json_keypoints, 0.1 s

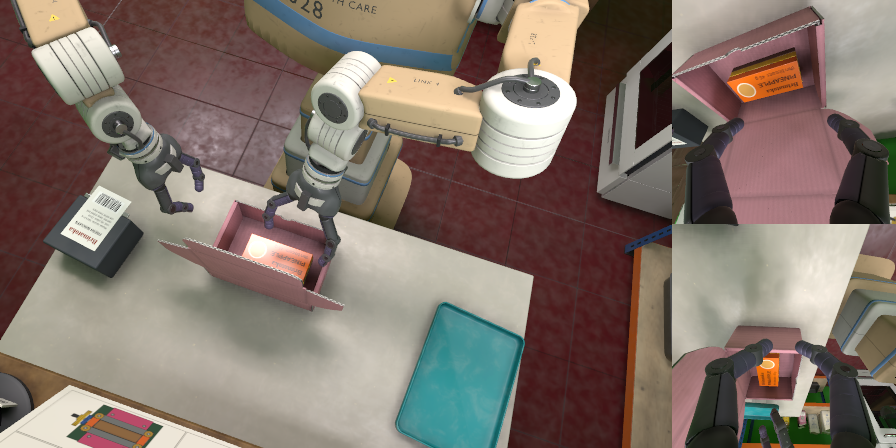R 434 -144 130, -2 26 -97, -100 -8 0, 26, tips 0 -21 146, 0 21 147. L 440 70 153, 46 -9 -89, 19 98 0, 99, tips 0 60 146, 0 -56 147. Base. Camera 650 189 854, -35 -9 -93, -39 92 6
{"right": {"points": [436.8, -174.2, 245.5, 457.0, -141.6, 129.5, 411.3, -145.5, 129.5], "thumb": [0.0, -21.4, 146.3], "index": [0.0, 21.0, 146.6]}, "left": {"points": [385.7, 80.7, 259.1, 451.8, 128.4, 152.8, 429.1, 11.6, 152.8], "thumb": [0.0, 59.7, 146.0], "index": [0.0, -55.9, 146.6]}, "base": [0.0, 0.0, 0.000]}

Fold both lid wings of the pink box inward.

{"right": {"points": [436.8, -174.1, 245.7, 457.1, -141.8, 129.7, 411.4, -145.6, 129.7], "index": [0.0, 21.0, 147.3]}, "left": {"points": [390.0, 122.3, 274.8, 462.4, 142.6, 168.2, 417.2, 50.4, 169.3], "thumb": [0.0, 53.8, 146.0], "index": [0.0, -43.7, 146.6]}, "base": [0.0, -0.1, 0.000]}
